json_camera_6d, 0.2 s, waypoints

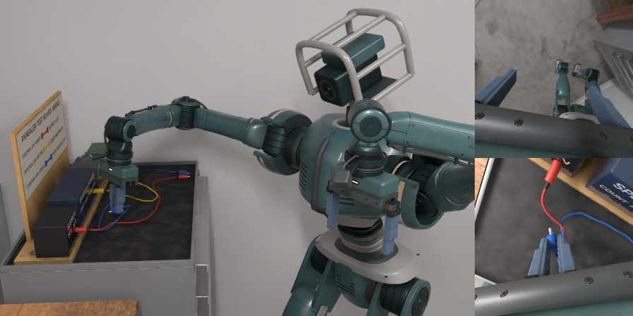R -314 128 1421, -10 96 25, -71 -24 66, 13. L 215 134 962, 1 94 35, -65 -26 71, 110. Base. Camera 696, -1 -94 -35
{"right": {"position": [-0.314, 0.128, 1.421], "rotation": [-0.694, 0.114, -0.711, -0.713, -0.244, 0.657], "gripper": 0.013}, "left": {"position": [0.215, 0.134, 0.962], "rotation": [-0.762, 0.231, -0.606, -0.648, -0.264, 0.715], "gripper": 0.110}, "base": [0.000, 0.000, 0.000]}

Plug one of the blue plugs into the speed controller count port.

{"right": {"position": [-0.341, 0.125, 1.438], "rotation": [-0.908, 0.006, -0.419, -0.398, -0.321, 0.859], "gripper": 0.000}, "left": {"position": [0.215, 0.134, 0.962], "rotation": [-0.762, 0.231, -0.605, -0.648, -0.264, 0.715], "gripper": 0.110}, "base": [0.000, 0.000, 0.000]}
